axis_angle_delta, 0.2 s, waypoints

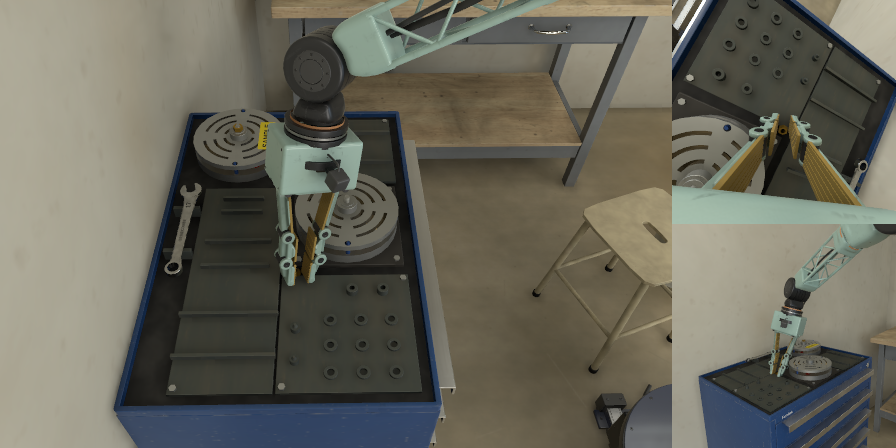R 1042 -98 28, 13 26 -96, 92 32 21, 22. Camera 991 469 763, -1 -67 -74, -100 1 0

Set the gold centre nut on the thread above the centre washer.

position: 0.0 0.0 -0.1; rotation: -0.68 -0.46 -0.57 0.1; gripper: 0.8
